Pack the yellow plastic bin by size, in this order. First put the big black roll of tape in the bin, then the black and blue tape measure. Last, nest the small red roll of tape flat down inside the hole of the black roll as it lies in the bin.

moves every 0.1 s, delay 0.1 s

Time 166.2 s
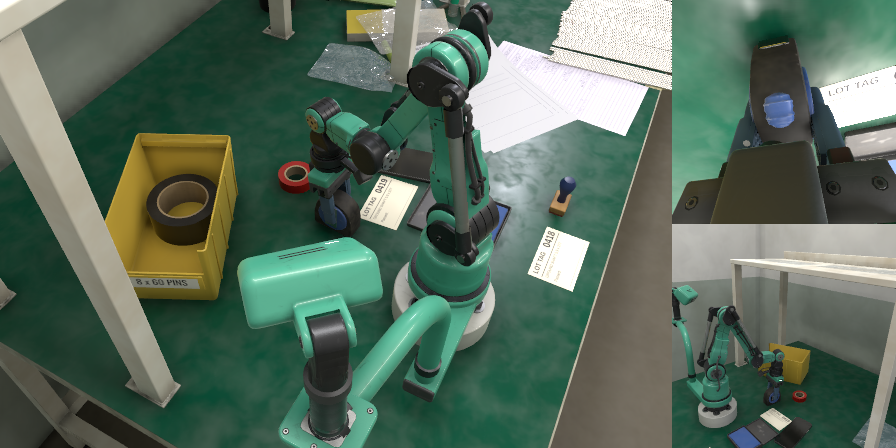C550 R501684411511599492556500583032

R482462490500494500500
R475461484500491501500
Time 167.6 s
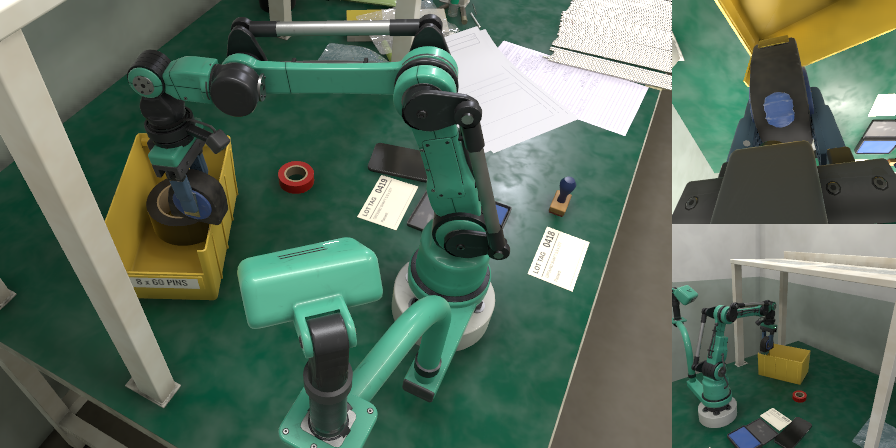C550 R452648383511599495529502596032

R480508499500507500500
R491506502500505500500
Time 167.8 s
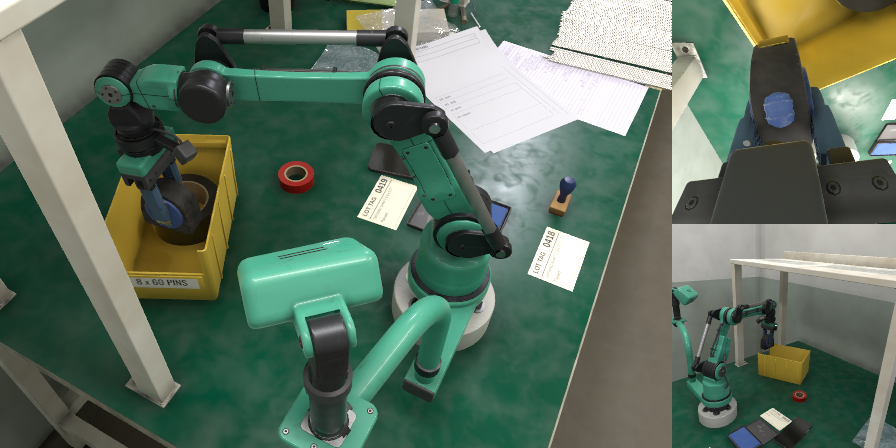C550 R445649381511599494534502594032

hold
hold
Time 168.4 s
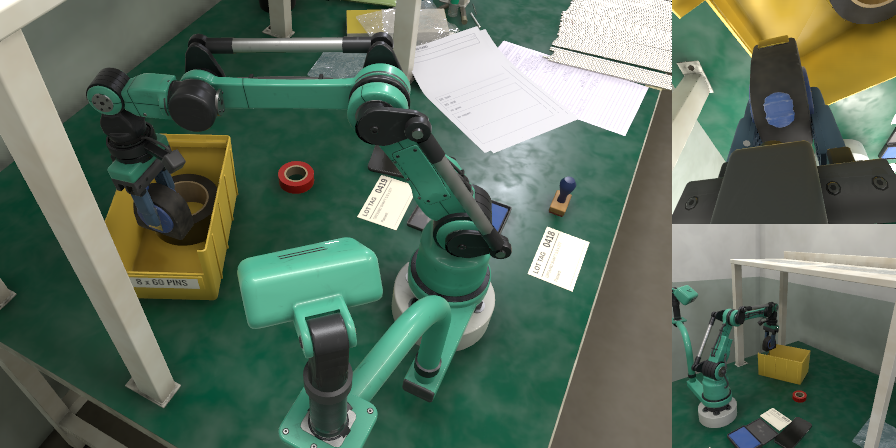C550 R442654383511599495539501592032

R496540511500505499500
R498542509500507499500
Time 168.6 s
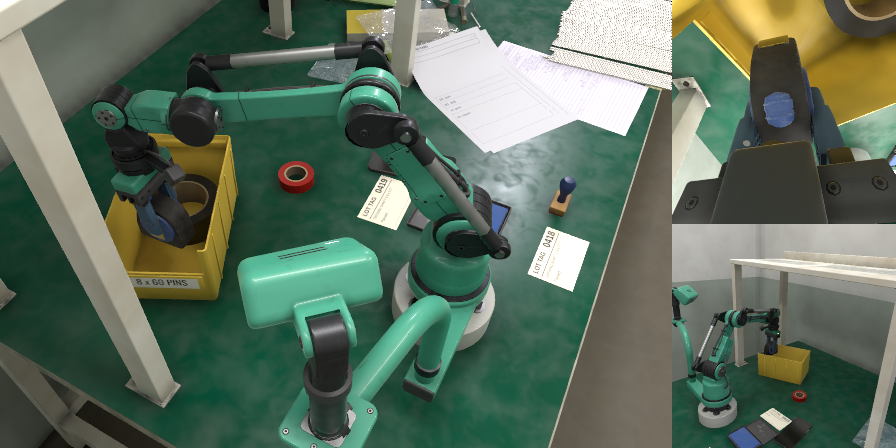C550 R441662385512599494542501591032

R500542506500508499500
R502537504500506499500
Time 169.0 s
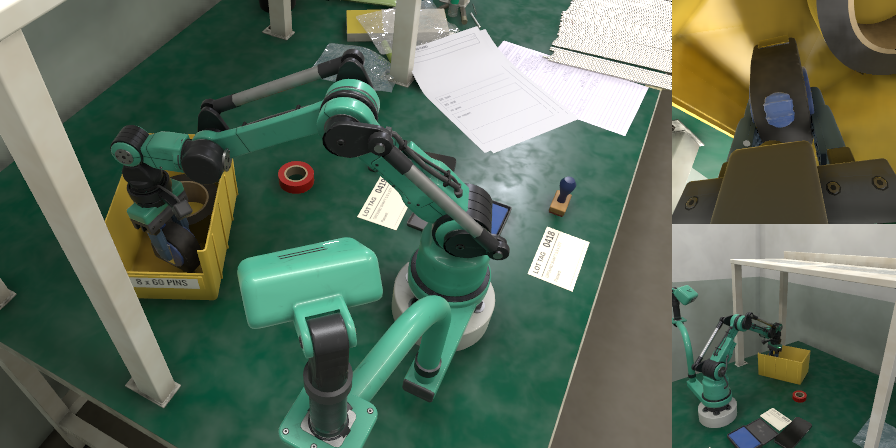C550 R441679387512599493551500586032

R501513501500501500518
R500507500
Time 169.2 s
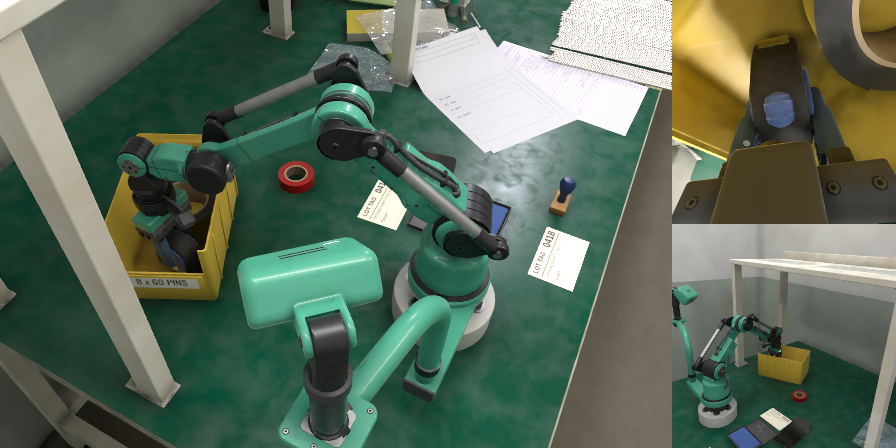C550 R441683388512599493552500585032

hold
hold
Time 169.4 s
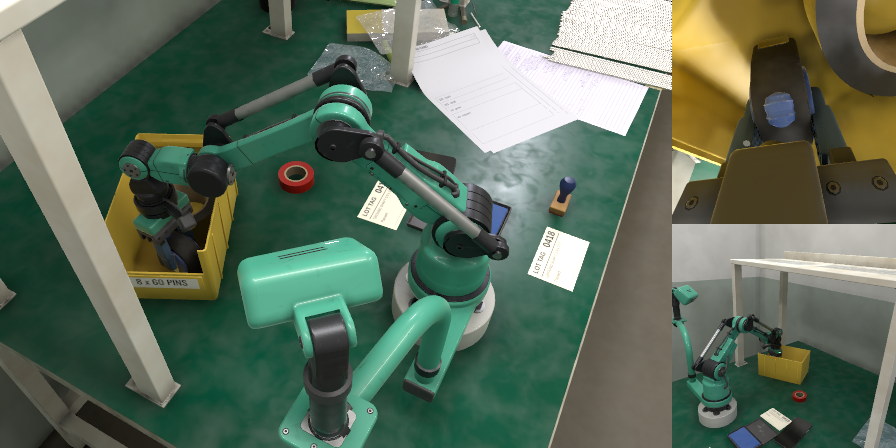C550 R441685388512599493552500585044

hold
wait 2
R499491501
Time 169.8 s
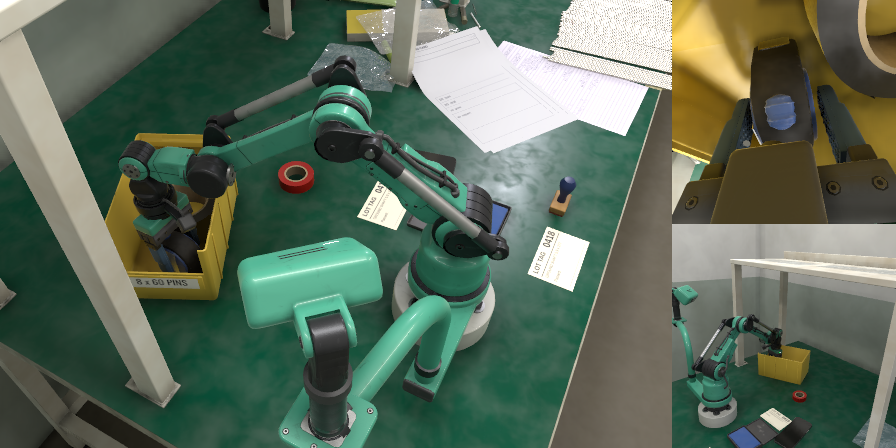C550 R441685388512599493552500585050

R498480502
R498471503
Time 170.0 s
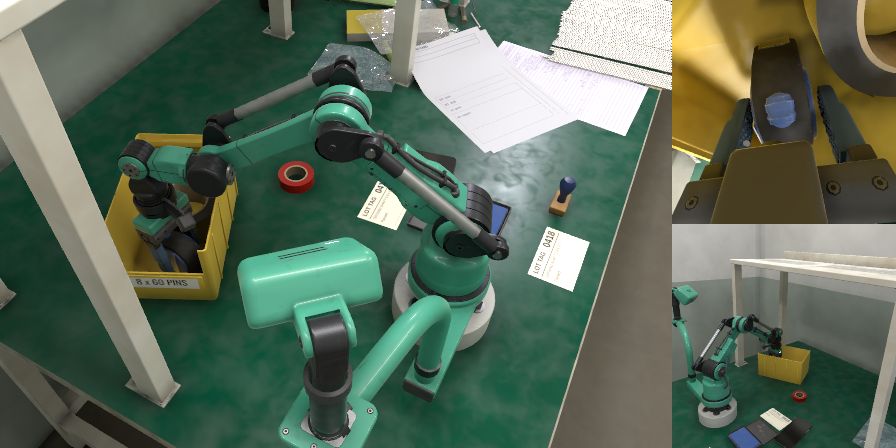C550 R441683388512599493552500585050

R498466505
R502460513500501501500
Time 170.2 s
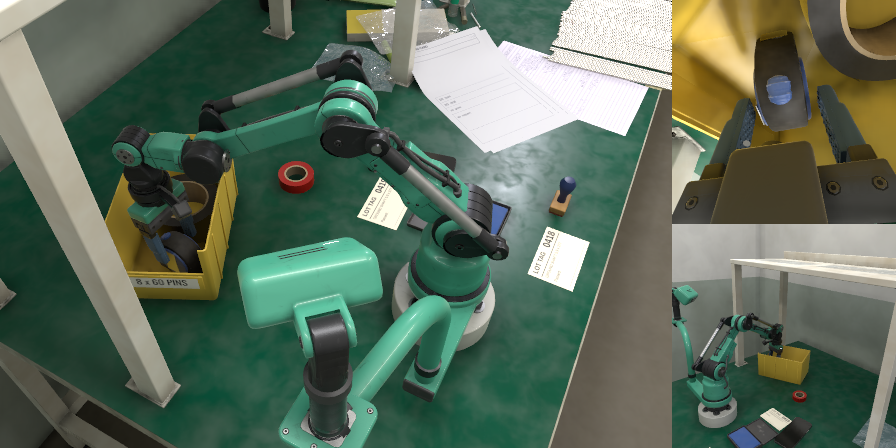C550 R441677389512599493552500585050

R508458521500502502460
R517464529501503502460
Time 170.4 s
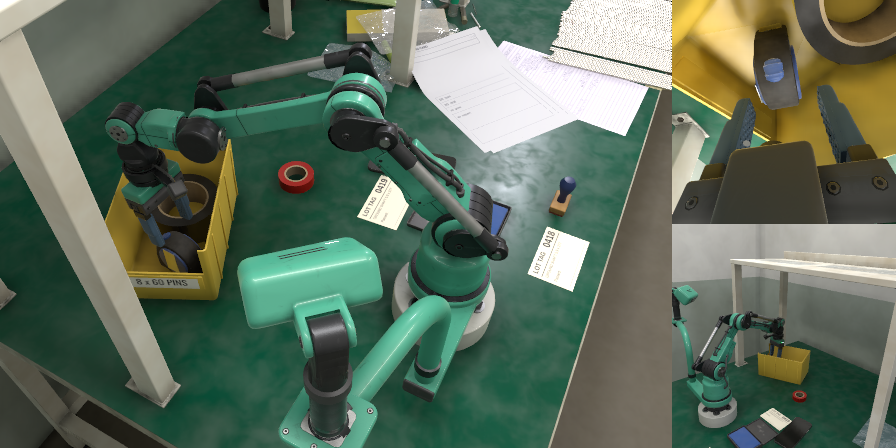C550 R441668391511599493553500585050

R525473536501503503460
R530483539501503503500
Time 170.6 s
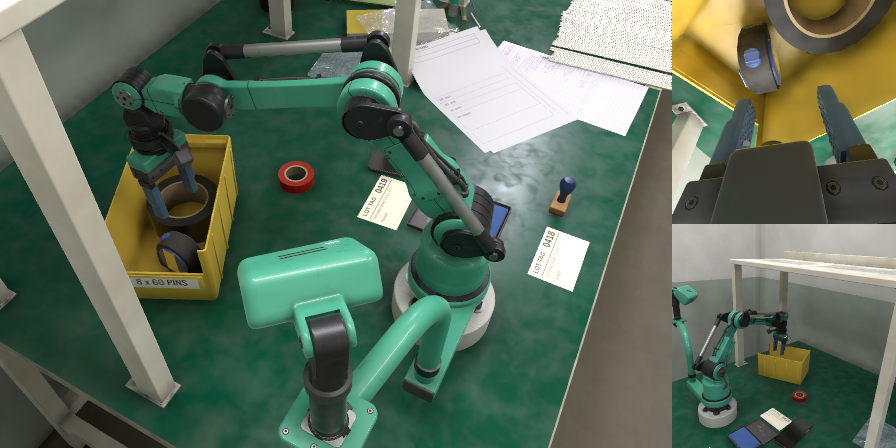C550 R444660397510599493555500584050

R533490540502504503500
R534497539502504502466
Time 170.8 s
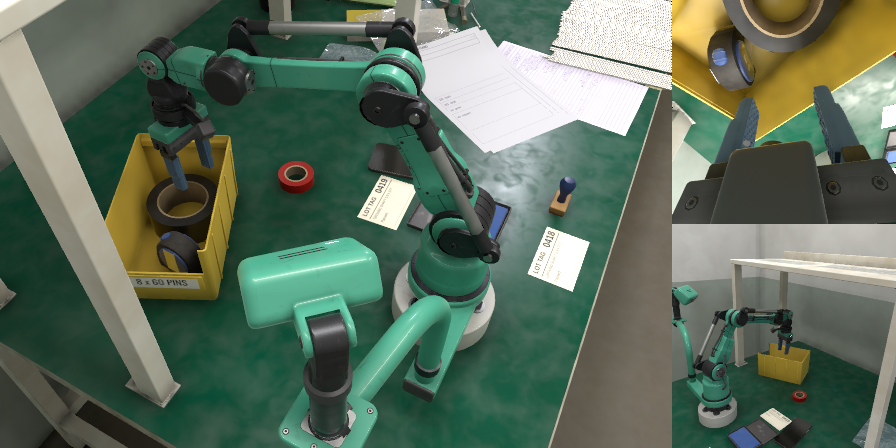C550 R451656406507600493556502583034

R536503539502504502500
R535512536502504502500
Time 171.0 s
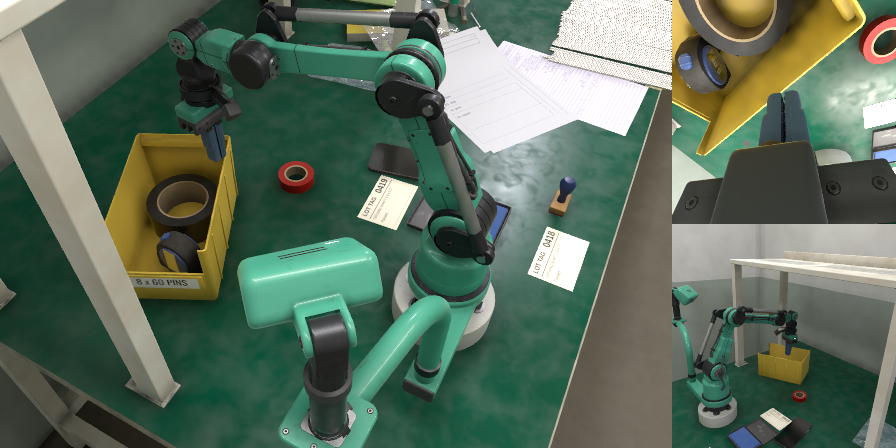C550 R458655414505600495559502581000

R535521535503504502500
R533529531503503501500
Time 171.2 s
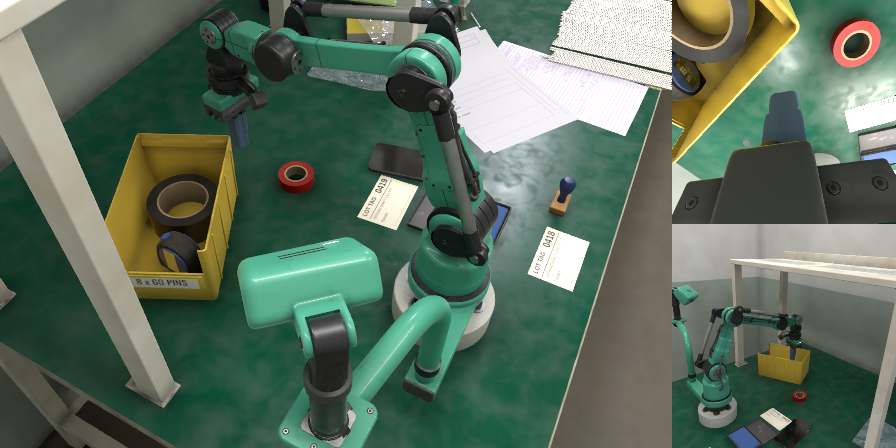C550 R465657422503600496561502579000

R530534526502503501500
R526539522502503501500
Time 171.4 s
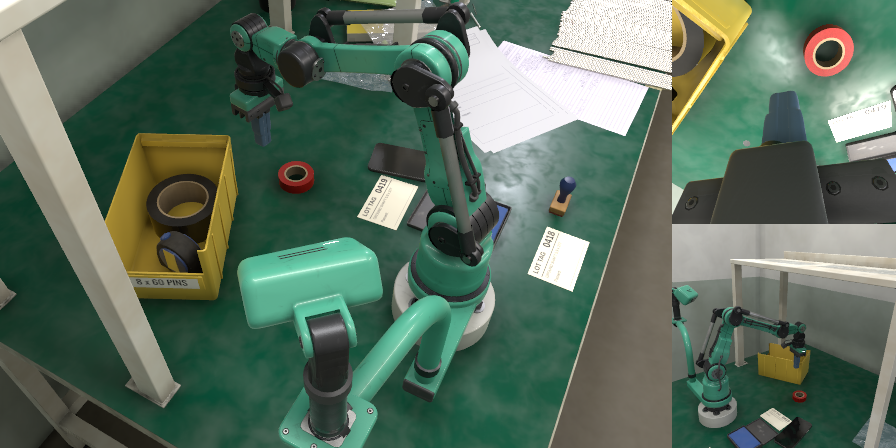C550 R473664429501600498563501577000

R522541517502502500500
R514535510
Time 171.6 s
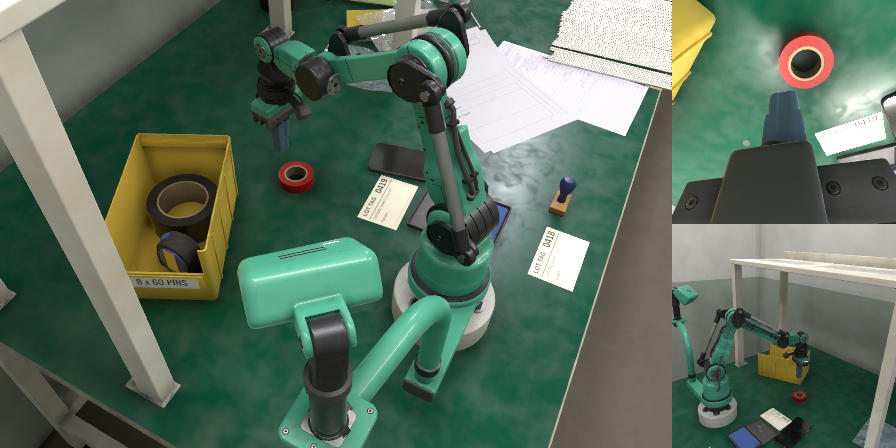C550 R478672434500600499565501576000

R506524505501501500500
R502513502
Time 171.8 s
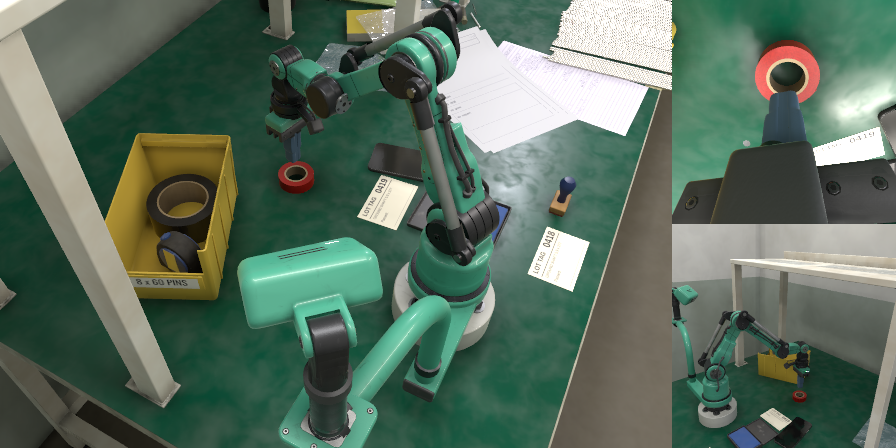C550 R482680436500600500566500576000

hold
hold
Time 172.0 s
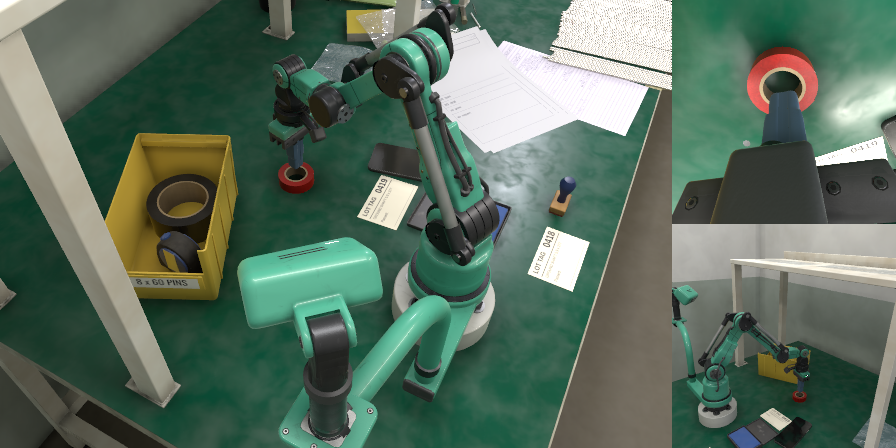C550 R482683437500600501566499575000

hold
R499509499
R499518499499500500500
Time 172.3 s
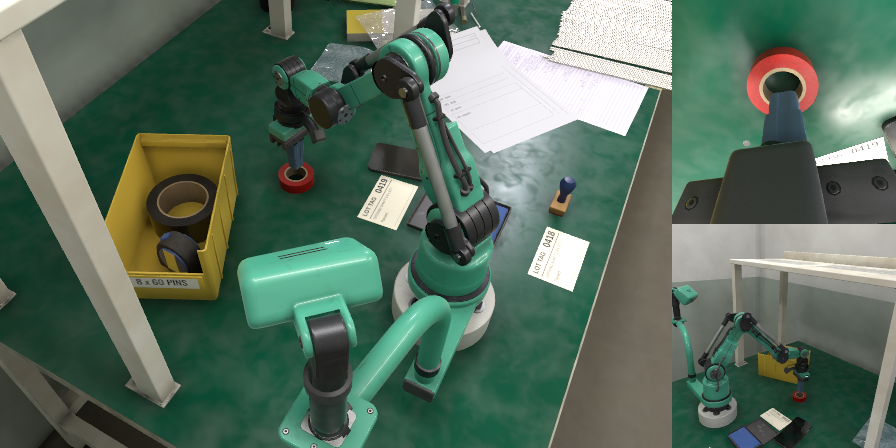C550 R482683437500600501566499575000

R499519499
R500516500500500500514
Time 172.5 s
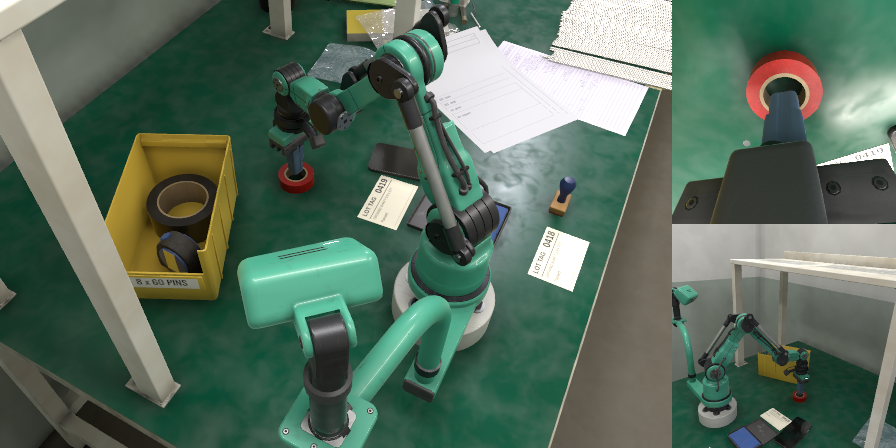C550 R482687437500600500566500575000

R500510500500500500500
hold
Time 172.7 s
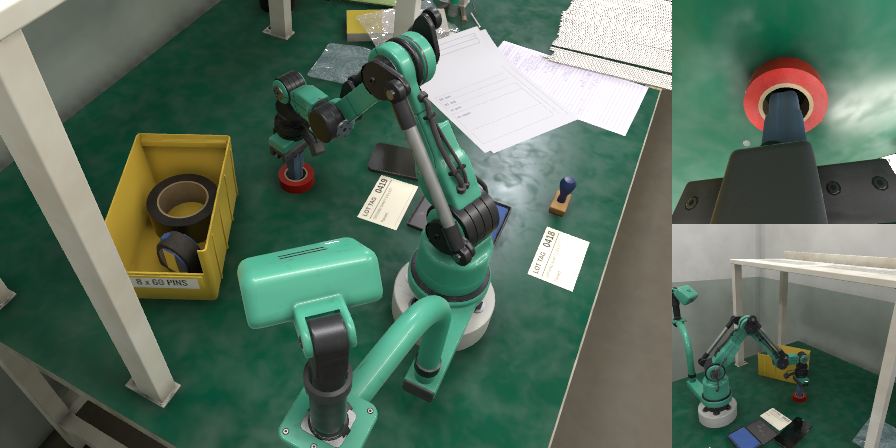C550 R482691437500600500566500575000

hold
hold
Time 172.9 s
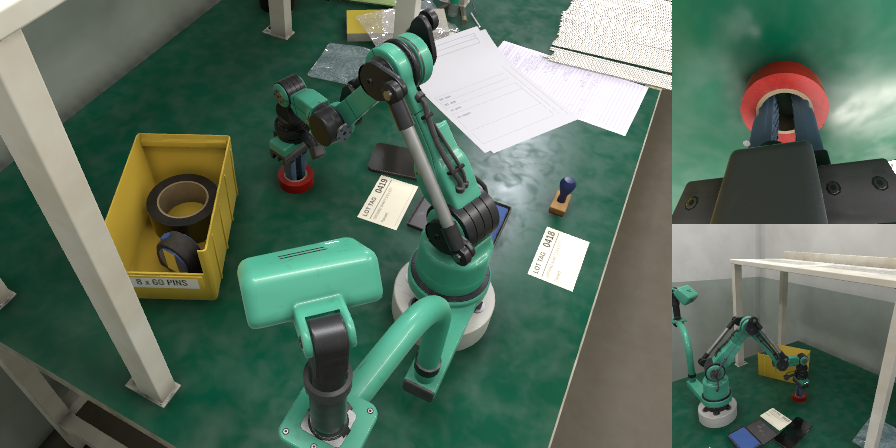C550 R482692437500600500566500575012

hold
R499491500
R498480499
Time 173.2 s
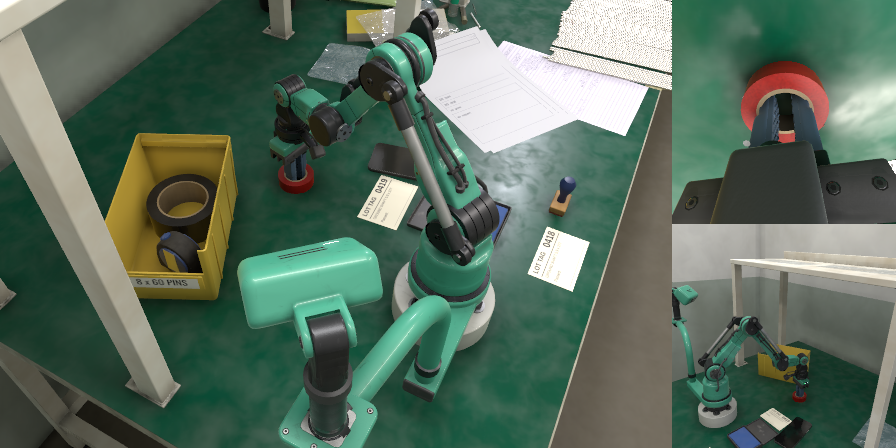C550 R482691437500600500566500575011

R495468496
R491459494500501500500
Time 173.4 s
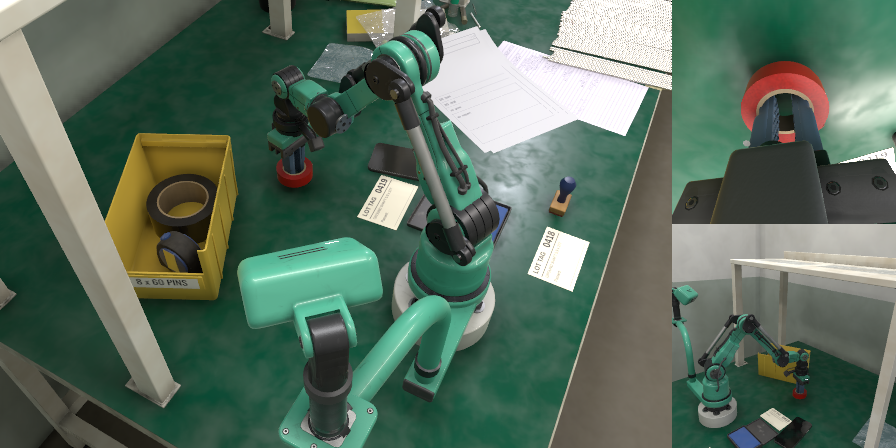C550 R481686436500600500566500575012

R487454491500502500500
R483454488500503500500
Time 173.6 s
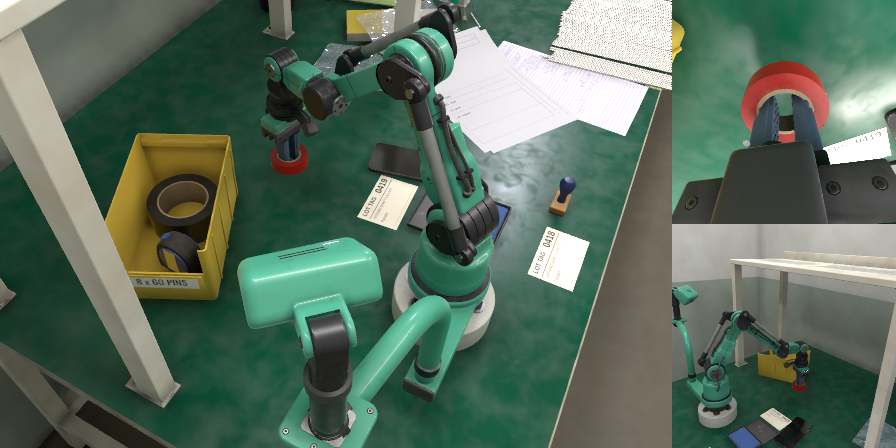C550 R479676435500600500567500574012

R478457486500503500500
R473459484500503501500
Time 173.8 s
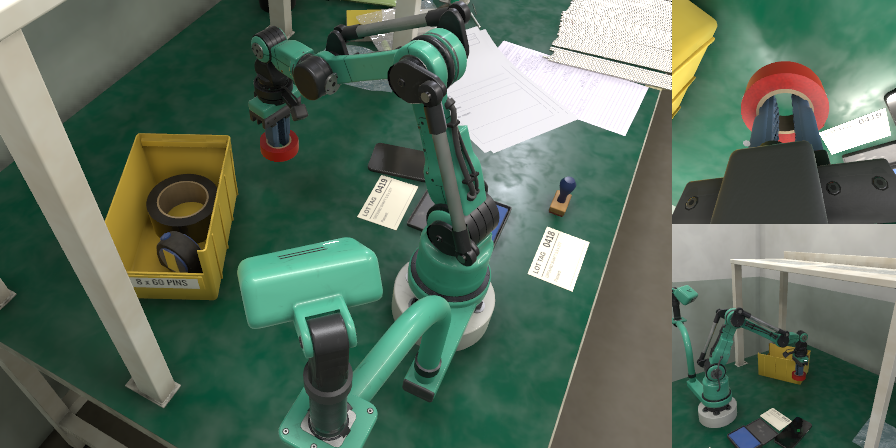C550 R475666432501600500569500573012

R467468483500503501500
R460476482500504500500
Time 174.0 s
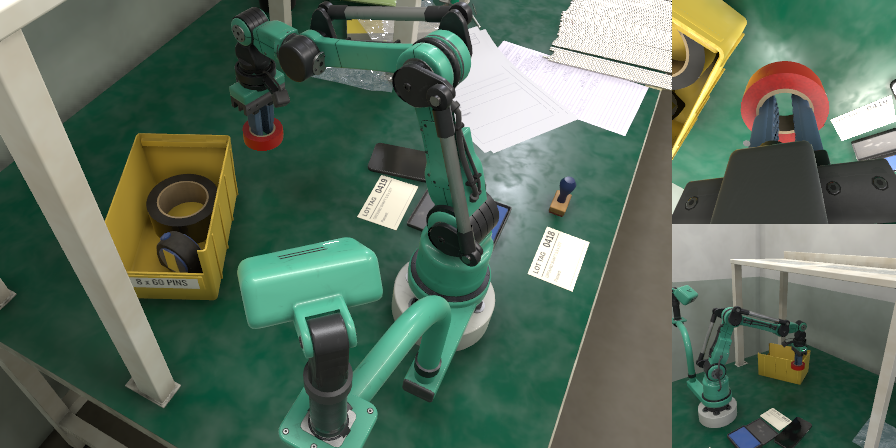C550 R469658428500600500570500571012

R456488481500504500500
R454499480500504500500
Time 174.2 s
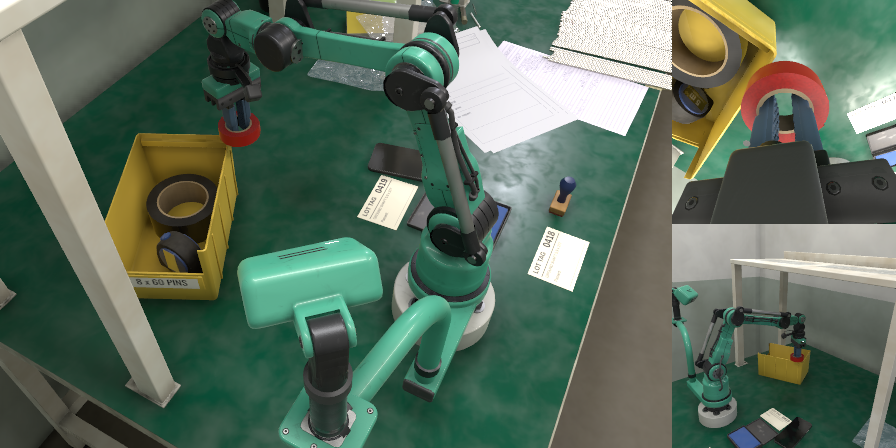C550 R460654425500600500572500569011

R456513480500505500500
R461524481500505500500
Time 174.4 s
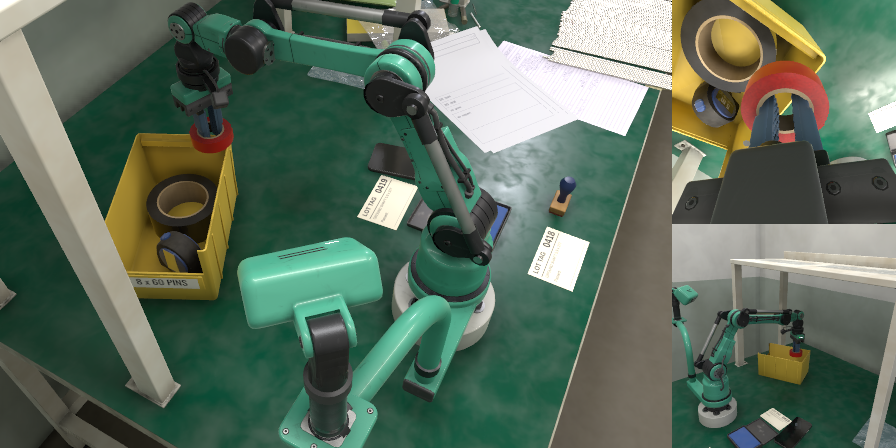C550 R451654420501600500574499567011

R470535484500504501500
R479540487500503501500
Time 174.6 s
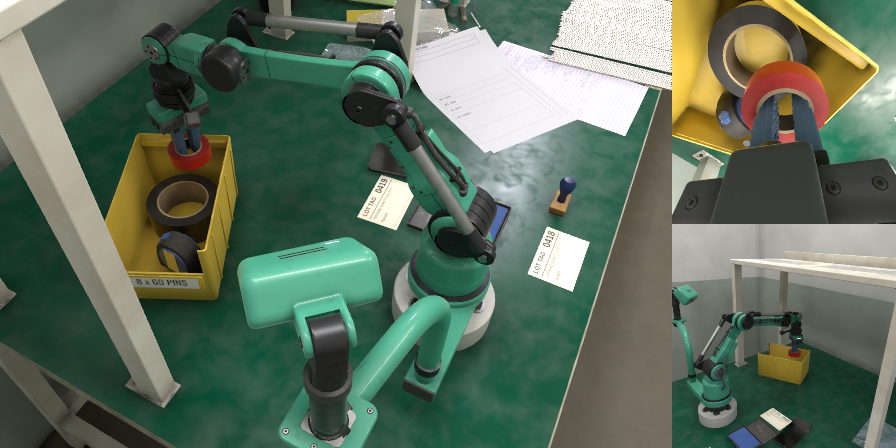C550 R443661416501600500577499564011

R489534492
R495524496
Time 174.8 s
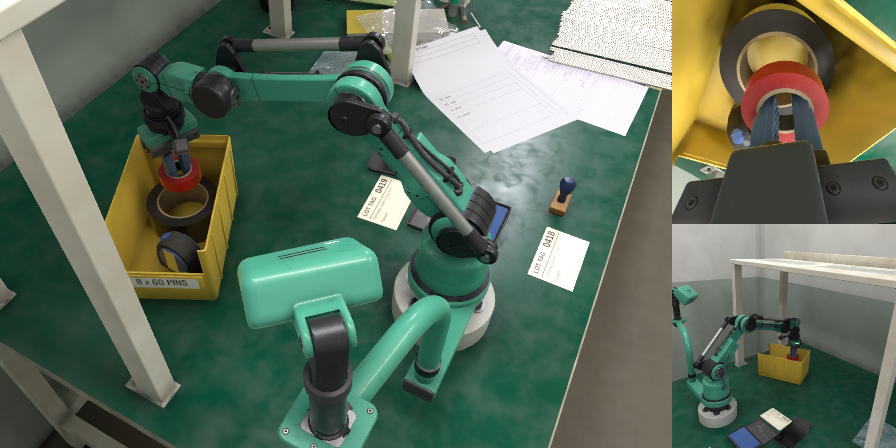C550 R439669414500600500578500563011

R499512499
R500504500
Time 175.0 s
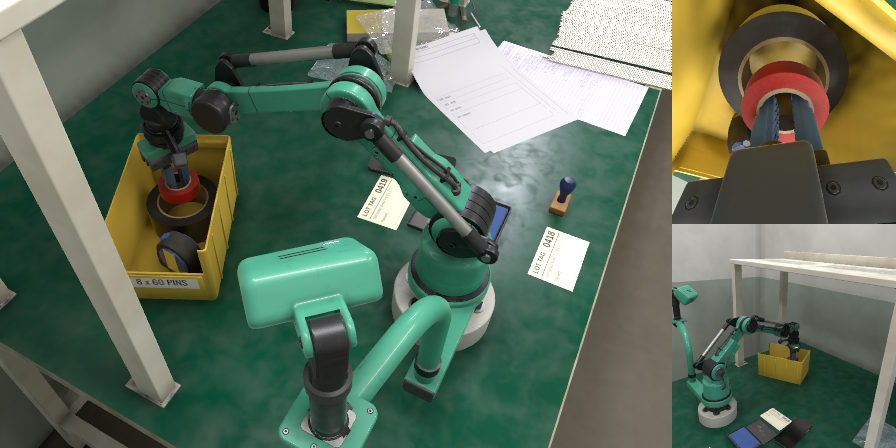C550 R438674413500600500578500563011

hold
hold
R500507500500501500500
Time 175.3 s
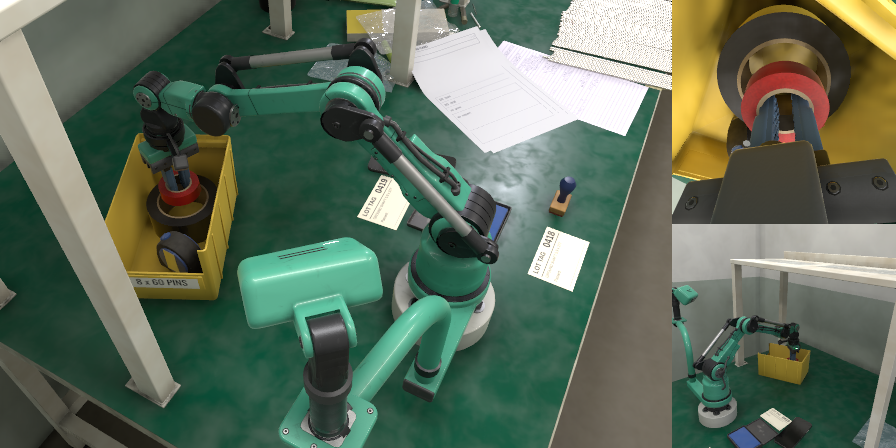C550 R438674413500600500578500563011

R500515500
R500521500
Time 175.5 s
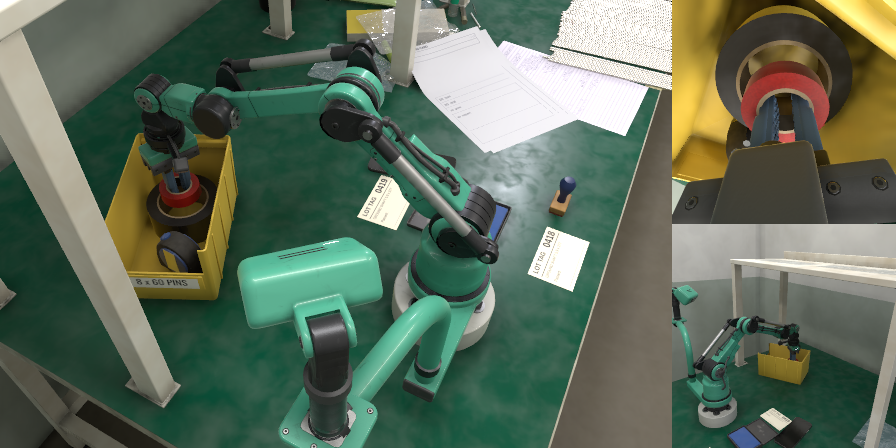C550 R438676413500600500578500562011

R500524500
R500523500
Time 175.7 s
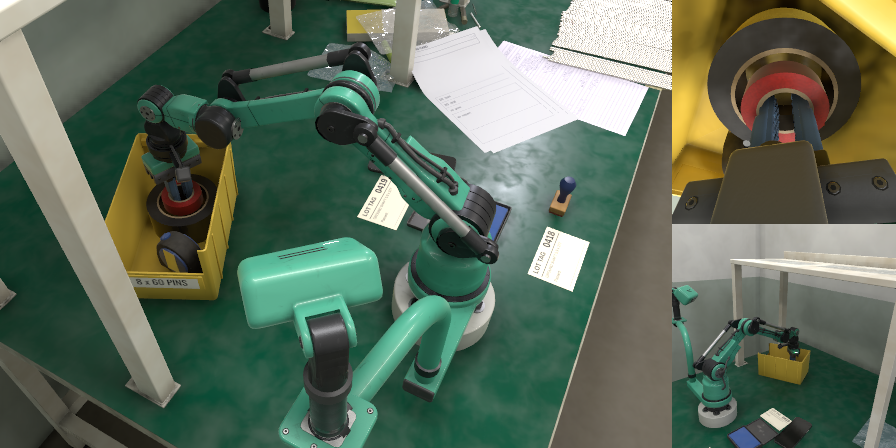C550 R438681413500600500578500562011

R500522500
R500517500
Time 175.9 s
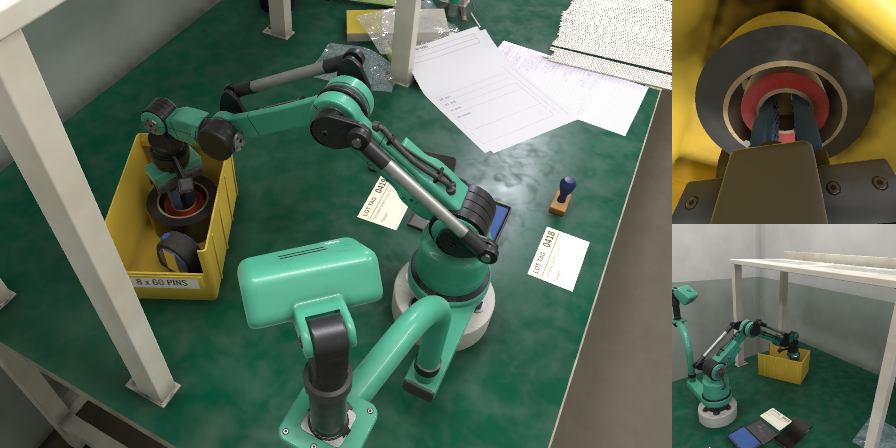C550 R438686413500600500578500562011

R500512500500500500494
R500507500500500500494
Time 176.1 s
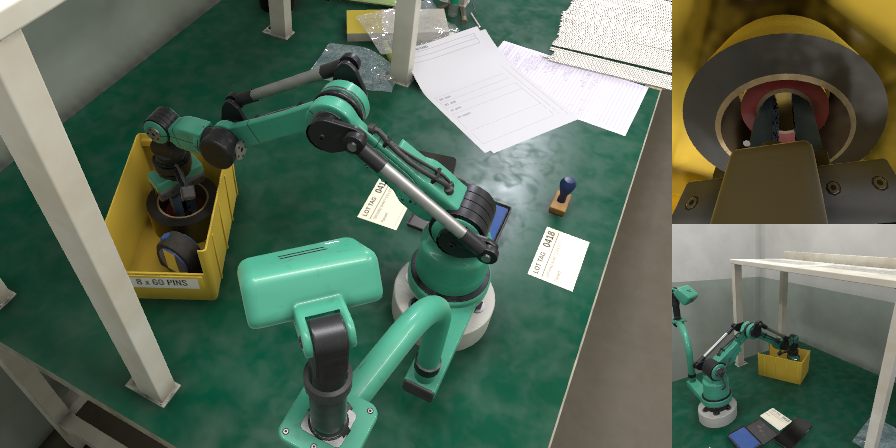C550 R438690413500600500578500562011

R500503500500500500494
hold
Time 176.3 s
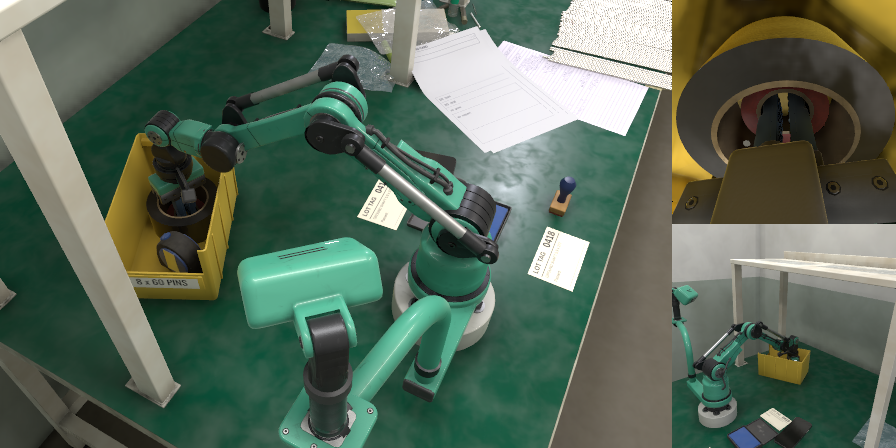C550 R438691413500600500578500562001

hold
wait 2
R500493500
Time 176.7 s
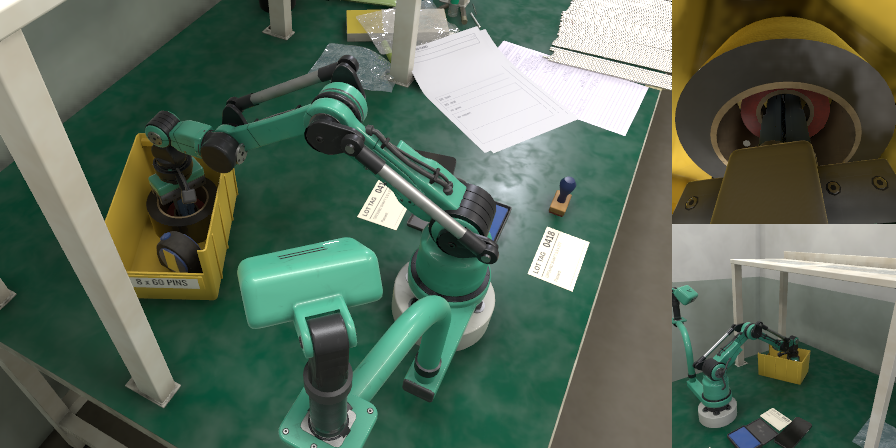C550 R438691413500600500578500562001

R500485500
R500482500
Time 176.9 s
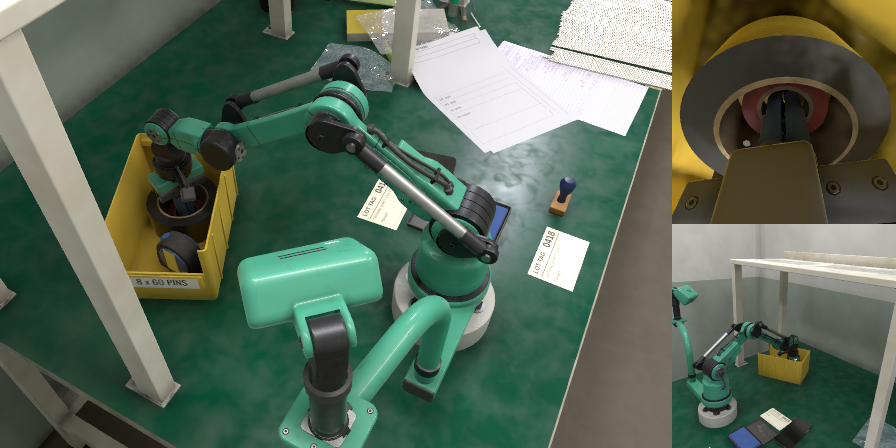C550 R438689413500600500578500562001

R500481500
R501481499
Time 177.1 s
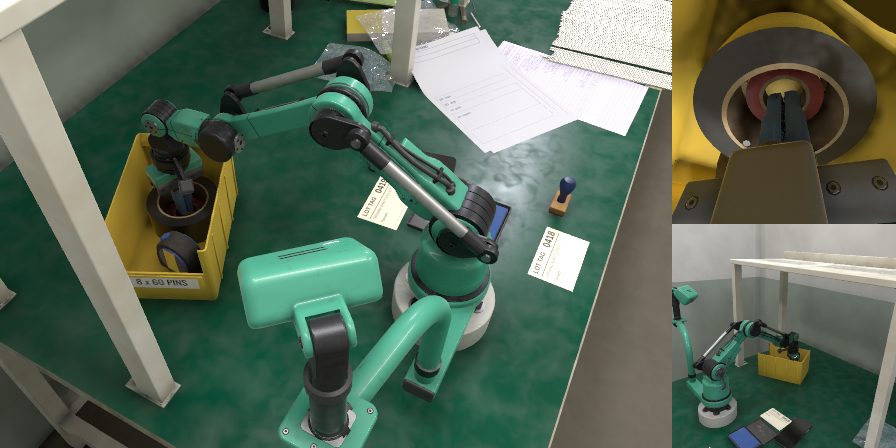C550 R438685413500600500578500562001

R502479498
R504472497
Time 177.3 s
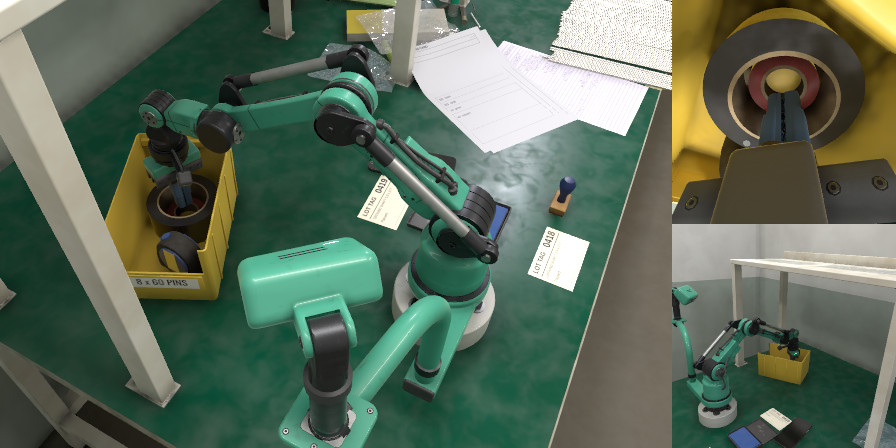C550 R439680413500600500578500562001

R506463495
R512457494
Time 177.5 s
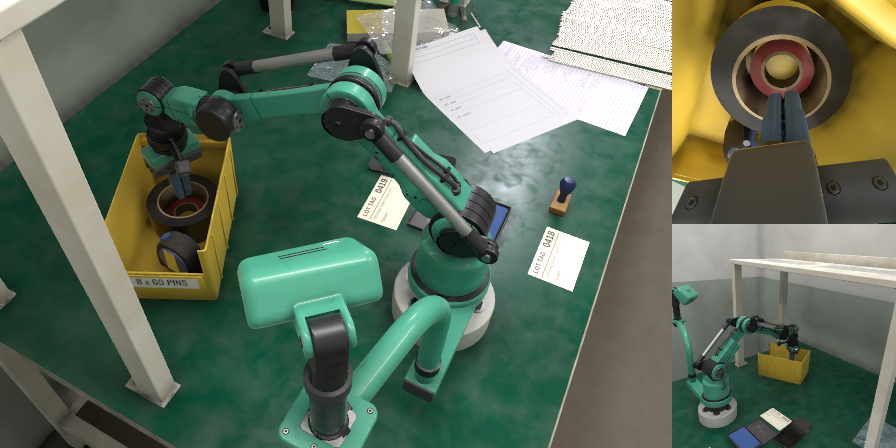C550 R440674412500600500578500562001

R517454493500500500540
R521454492500500500540
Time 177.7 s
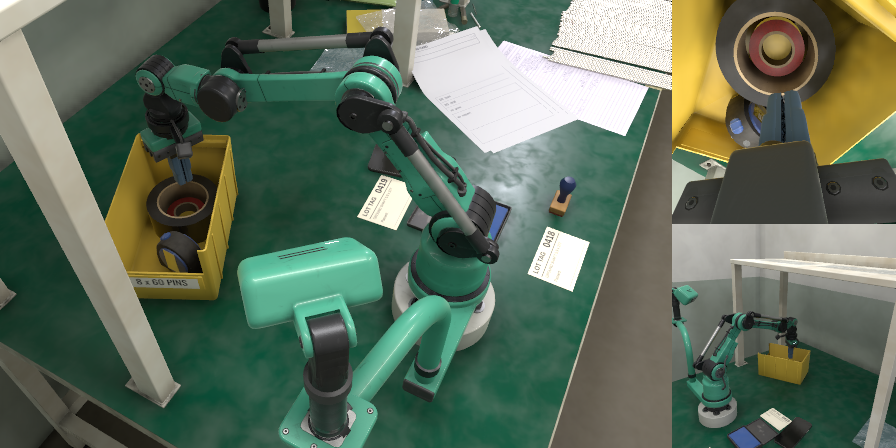C550 R443664411500600500578500562001

R522456492500500500540
R519464493500500500540
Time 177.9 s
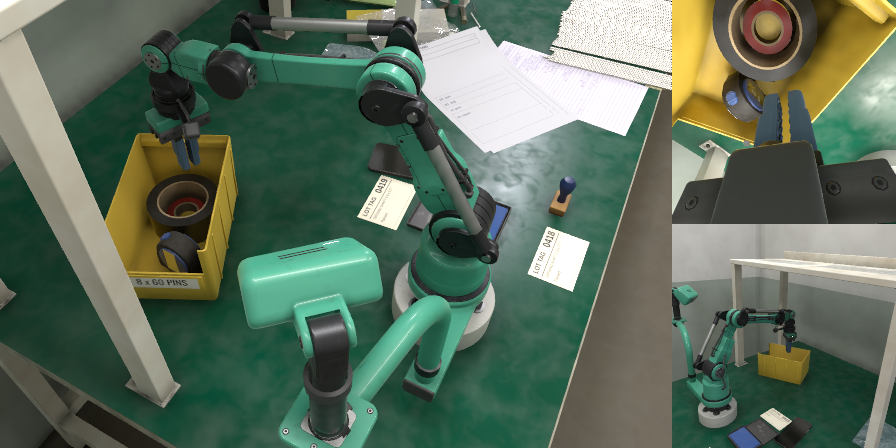C550 R448652409500600500578500562028

R514475495500500499540
R507487498500500499530
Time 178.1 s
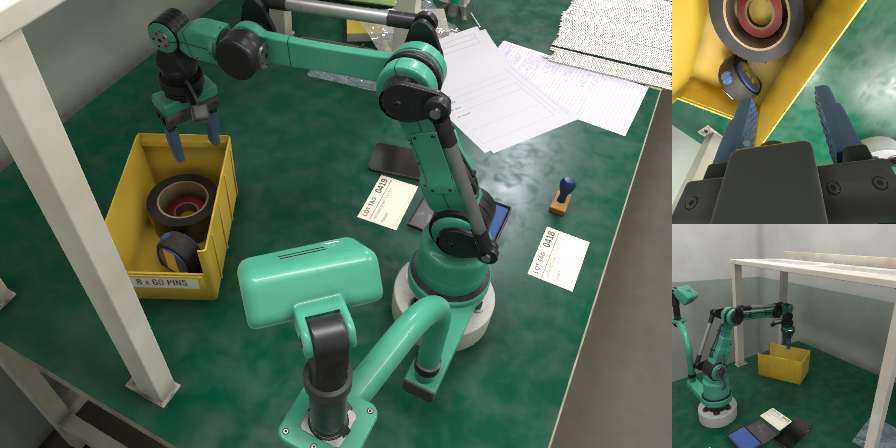C550 R451647408500600500578500562056

R502496500
hold
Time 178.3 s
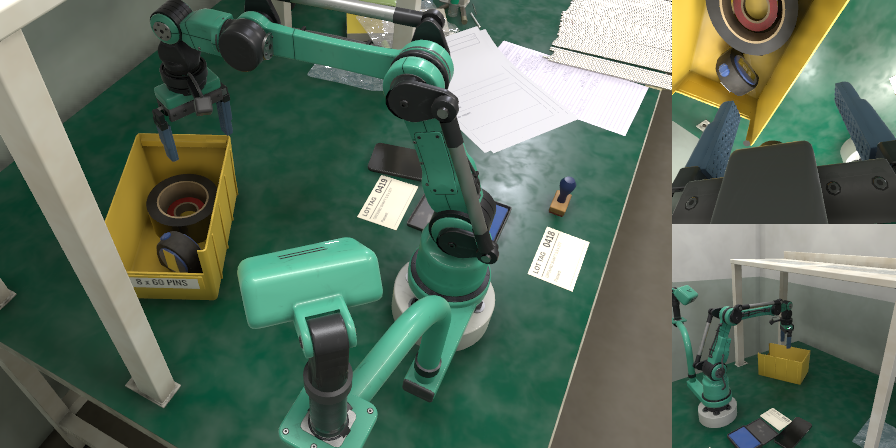C550 R452645407500600500578500562076

hold
hold
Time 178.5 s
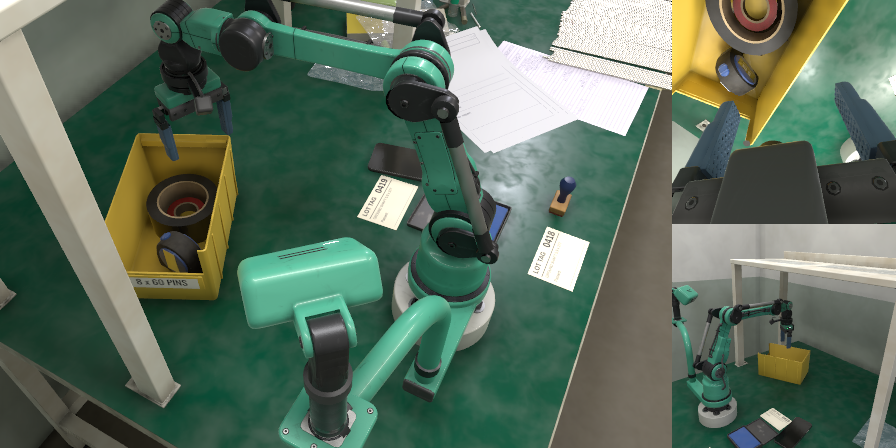C550 R452645407500600500578499562076

hold
hold
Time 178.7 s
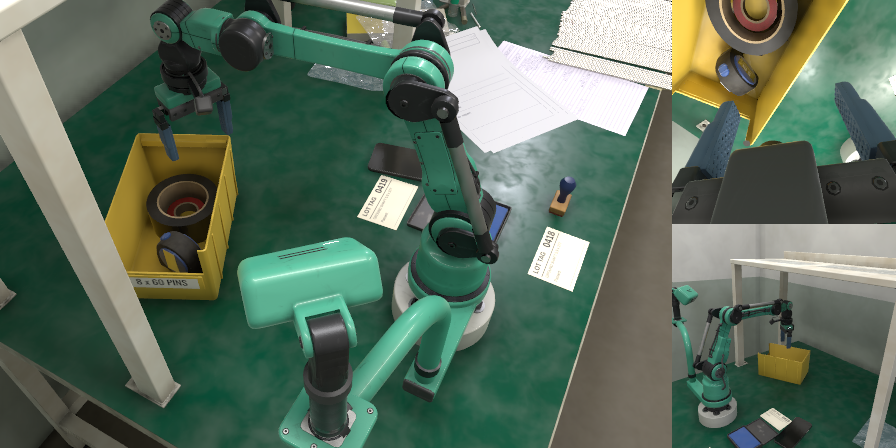C550 R452645408501600500578499562076

hold
hold
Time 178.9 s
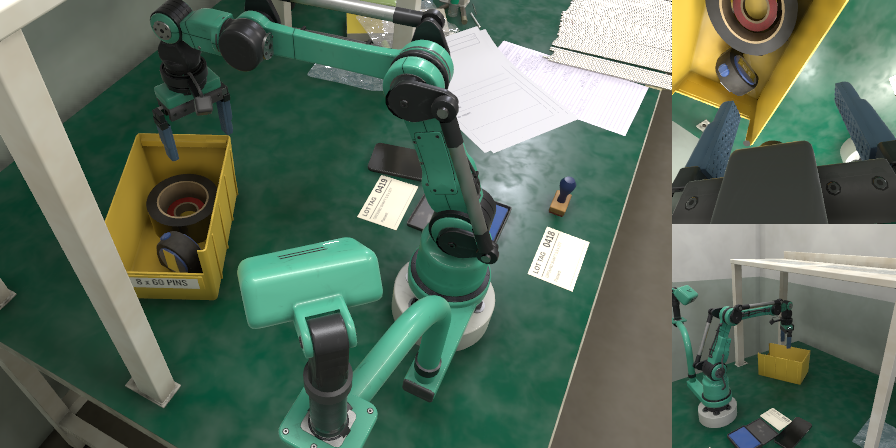C550 R452645408501600500578499562076

hold
hold
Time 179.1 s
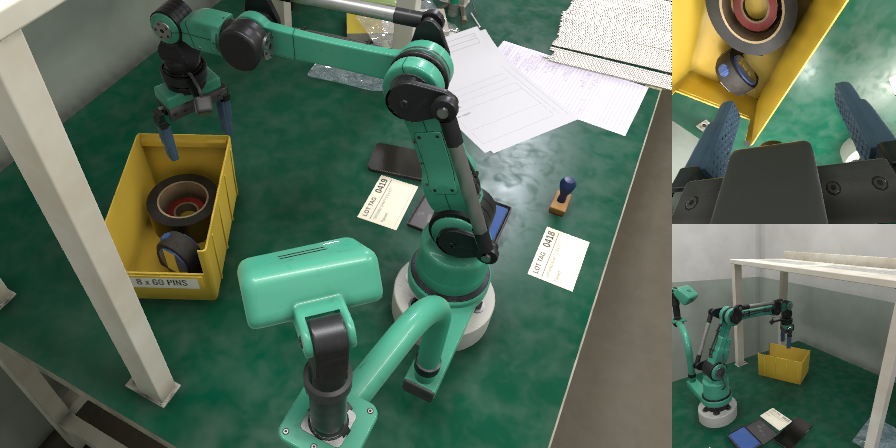C550 R452645408501600500578499562076

done
